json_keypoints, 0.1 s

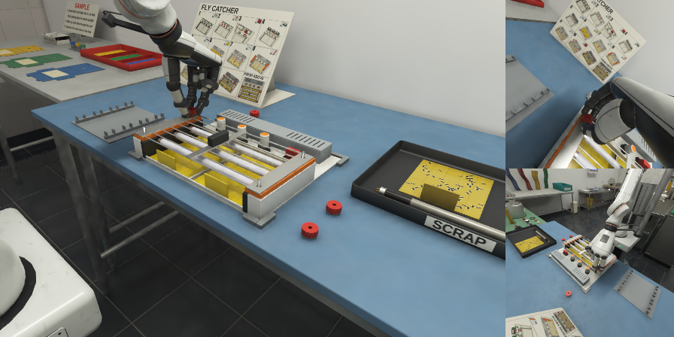R 592 167 80, -1 0 -100, 98 19 -1, 16, tips 20 48 176, 35 84 178, 8 86 178, -14 61 79, -31 60 72. Base. Camera 77 -470 380, 66 55 -50, 65 -76 1
{"arm": {"points": [593.7, 167.0, 200.4, 575.0, 163.7, 80.6, 609.9, 170.6, 80.2], "thumb": [19.7, 47.9, 175.6], "index": [35.4, 84.1, 177.9], "middle": [7.8, 85.5, 177.6], "ring": [-14.1, 60.5, 79.3], "little": [-31.3, 59.7, 72.4]}, "base": [0.0, 0.0, 0.000]}

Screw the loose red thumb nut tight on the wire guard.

{"arm": {"points": [593.9, 166.9, 200.6, 582.1, 164.5, 80.7, 602.8, 168.6, 80.5], "thumb": [24.3, 62.9, 171.1], "index": [32.5, 75.7, 174.9], "middle": [7.9, 77.3, 174.5], "ring": [-14.3, 60.9, 78.8], "little": [-30.7, 59.6, 72.5]}, "base": [0.0, 0.1, 0.000]}
